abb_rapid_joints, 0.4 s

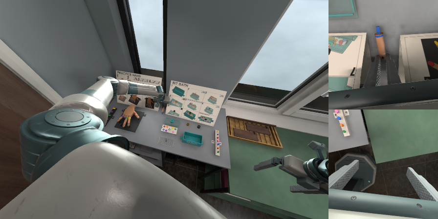R joints 61 64 -74 130 -107 90 -116, 445 -321 244, 1 0 -100, 0 -100 0, 128. L joints 52 50 -84 80 55 -51 -116, 648 422 18, 28 3 -96, -39 92 -8, 14. Torso joints 897. Base. Head 35 52. Camera 117 43 815, 50 35 -79, 58 -82 0
T_ROB_R: MoveAbsJ [60.8,63.9,-74.1,129.8,-107.0,89.7,-115.8], vmax, fine, tool0;
T_ROB_R: g_MoveTo 128.0;
T_ROB_L: MoveAbsJ [52.0,50.4,-84.0,79.7,55.5,-50.9,-115.5], vmax, fine, tool0;
T_ROB_L: g_MoveTo 13.5;
Set_torso [896.6];
Set_base [0.0,0.0,0.0];
Set_head [35.2,52.1];

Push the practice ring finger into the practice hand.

T_ROB_R: MoveAbsJ [60.8,63.9,-74.1,129.9,-107.0,89.7,-115.7], vmax, fine, tool0;
T_ROB_L: MoveAbsJ [53.5,53.6,-83.5,86.4,55.1,-54.3,-113.2], vmax, fine, tool0;
T_ROB_L: g_MoveTo 0.0;
